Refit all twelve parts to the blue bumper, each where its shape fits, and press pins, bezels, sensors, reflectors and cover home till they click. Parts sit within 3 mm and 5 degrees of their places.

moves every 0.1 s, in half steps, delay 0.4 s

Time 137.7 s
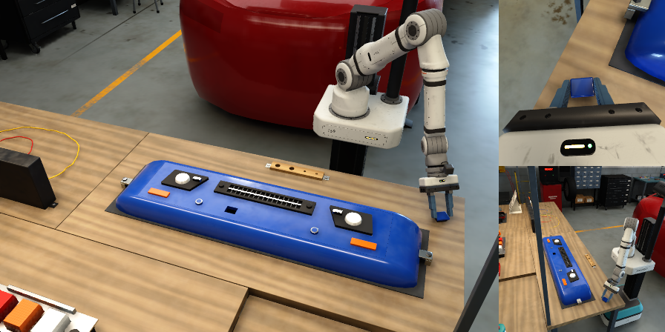C539 R652762504508577436401501488043e631632575

R418436502505506505500
R399446503506508508500
R388458505506512508500
R382464504507514506500
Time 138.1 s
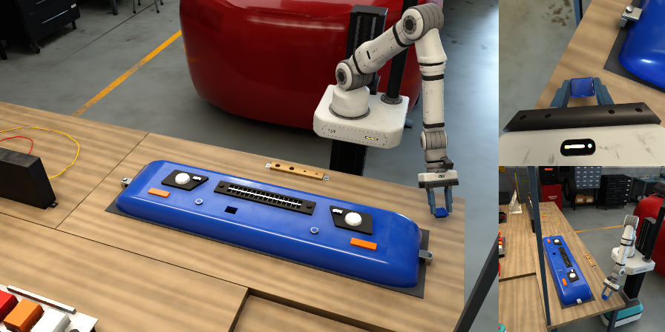C539 R647754504506577436401499488043e627626580

R380470503507514504500
R381474501507514504500
R380480503508516502500
R380482505506516501500
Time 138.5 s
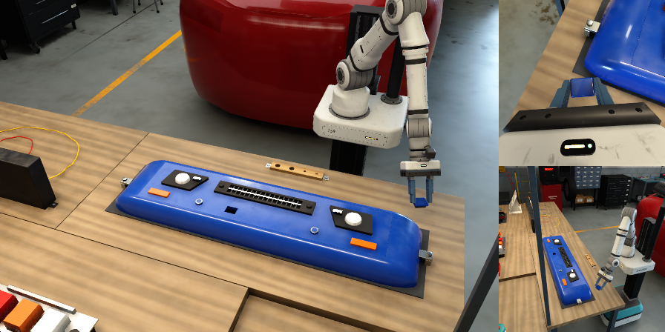C539 R626745505499579439400495495043e614618586

R378484505504516499500
R378486503504516499500
R378488503504516499500
R380490503502516498500
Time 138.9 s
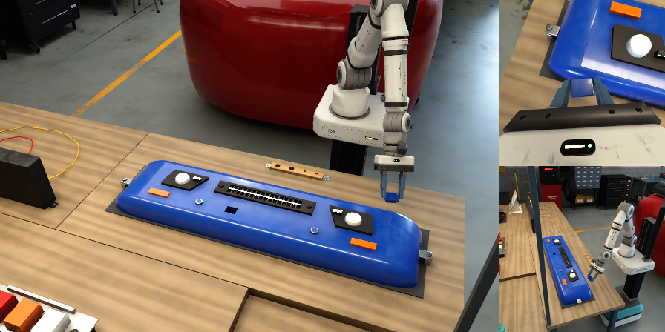C539 R601740505492582444400494505043e603615590

R380490503502514498500
R380492503500514498500
R379494501500514498500
R381496501498514498500
